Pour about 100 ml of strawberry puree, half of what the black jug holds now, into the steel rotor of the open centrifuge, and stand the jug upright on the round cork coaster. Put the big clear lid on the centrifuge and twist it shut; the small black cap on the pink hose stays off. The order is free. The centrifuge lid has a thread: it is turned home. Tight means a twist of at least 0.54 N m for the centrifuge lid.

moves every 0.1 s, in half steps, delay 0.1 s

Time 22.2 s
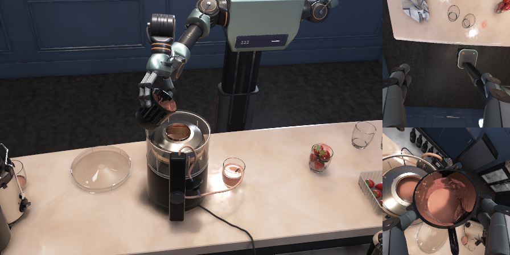C541 R476685488496576435437447443077t500453645i512548647m488545646e482704574 L708652609500600500401500485126t500575645i512426647m488426647e688625679

hold
R499498502
hold
R501498502
hold
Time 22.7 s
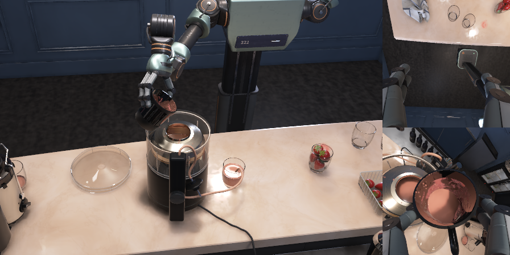C541 R476686487496576435437447443077t500453645i512548647m488545646e482704574 L708652609500600500401500485126t500575645i512426647m488426647e688625679

hold
R497478484500500494500
R493460462500502485500
R487450450501506477500
R481452449502512470500
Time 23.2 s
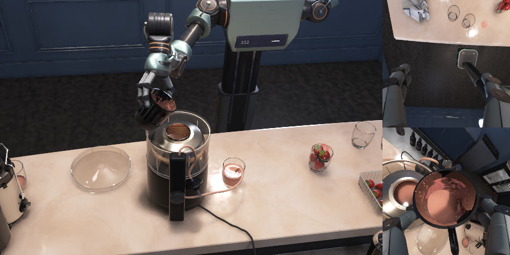C541 R475681482501576435433453443077t500453645i512548647m488545646e486693570 L708652609500600500401500485126t500575645i512426647m488426647e688625679

R473462464500518471500
R466476483498524473500
R461488501497528474500
R460498512495528476500
R461510522496530478500
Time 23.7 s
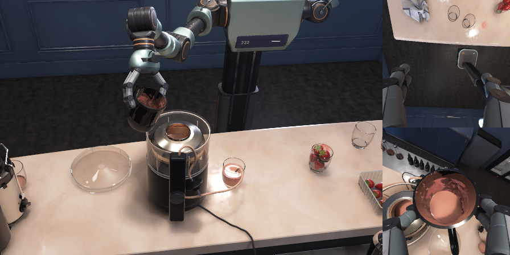C541 R469674474508575435415471456077t500453645i512548647m488545646e485682570 L709653608500600500401500485126t500575645i512426647m488426647e688625679

R464518527494532481500
R468524532495532485500
R468528539495532485500
R469532544494534485500
R471534550492534488500
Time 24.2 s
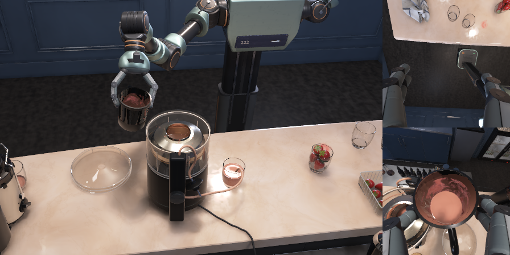C541 R459680481501572430402486484077t500453645i512548647m488545646e476694575 L708652608500600500401500485126t500575645i512426647m488426647e688625679

R474538553493534490500
R476542555495536489500
R481544556495536489500
R483546557493534492500
R486552558494536495500
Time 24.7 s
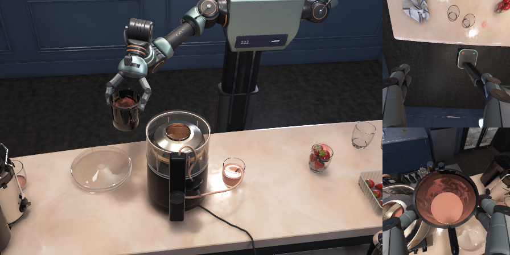C541 R451693495483567428402497520077t500453645i512548647m488545646e457709597 L708652609500600500401500485126t500575645i512426647m488426647e688625679

R489554562496536495500
R496556564497536497500
R499560567499536498500
R503566568499538498500
R510568568499538498500
